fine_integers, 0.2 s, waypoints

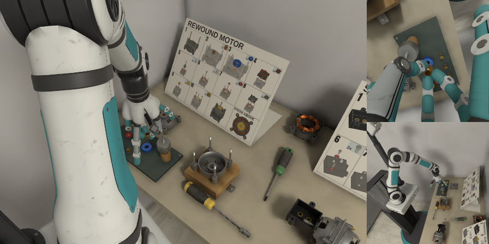R 317 378 152, 1 1 -100, -39 92 1, 10, tips 0 -13 146, 95 -31 143, 8 11 146, -8 11 147, -91 -30 144. Base. Camera 70 -178 817, 39 57 -73, 79 -61 -6
31740,37760,15221,-6280,30709,105,1049,0,-1299,14634,9465,-3064,14315,783,1078,14632,-800,1078,14676,-9085,-2960,14446,0,0,0

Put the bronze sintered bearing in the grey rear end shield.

33795,34497,19453,-7110,30628,-49,0,0,-582,14240,9457,-3054,14323,412,511,14261,-358,462,14279,-8961,-2926,14483,-1,2,-1
